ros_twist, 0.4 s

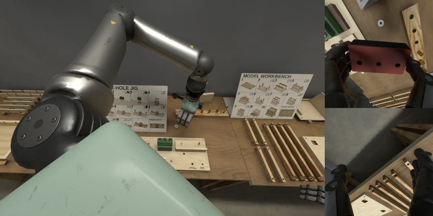R 519 -432 122, 0 0 -100, 0 100 0, 126, tips 0 -75 145, 23 74 147, 0 74 147, -23 74 147. L 473 195 181, 1 1 -100, 98 18 1, 98, tips 0 59 146, 23 -57 147, 0 -57 147, -23 -57 147. Base. Head 42 53. Camera 111 49 732, 45 40 -80, 67 -75 0

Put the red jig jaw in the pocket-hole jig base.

right_twist: {linear: {x: 0.000, y: 0.000, z: 0.000}, angular: {x: 0.00, y: 0.00, z: 0.00}}
right_gripper: {position: 0.126}
right_thumb: {thumb_x: 0.000, thumb_y: 0.000, thumb_z: 0.000}
right_index: {index_x: 0.000, index_y: 0.000, index_z: 0.000}
right_middle: {middle_x: 0.000, middle_y: 0.000, middle_z: 0.000}
right_ring: {ring_x: 0.000, ring_y: 0.000, ring_z: 0.000}
left_twist: {linear: {x: -0.035, y: -0.039, z: 0.030}, angular: {x: 0.02, y: 0.02, z: -0.86}}
left_gripper: {position: 0.084}
left_thumb: {thumb_x: 0.000, thumb_y: 0.000, thumb_z: 0.000}
left_index: {index_x: 0.000, index_y: 0.000, index_z: 0.000}
left_middle: {middle_x: 0.000, middle_y: 0.000, middle_z: 0.000}
left_ring: {ring_x: 0.000, ring_y: 0.000, ring_z: 0.000}
cmd_vel: {linear: {x: 0.000, y: 0.000}, angular: {z: 0.000}}
head: {pan: 0.00, tilt: 0.00}
